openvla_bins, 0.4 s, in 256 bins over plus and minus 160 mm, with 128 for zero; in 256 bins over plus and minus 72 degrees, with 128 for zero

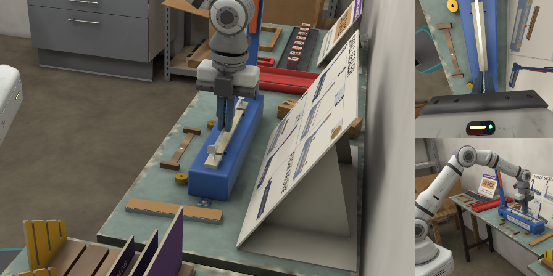R 35 -28 1096, -4 88 48, 96 16 -21, 4. Base. Camera 592, 4 -88 -47

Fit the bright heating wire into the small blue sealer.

129 129 128 128 128 128 0 128 128 128
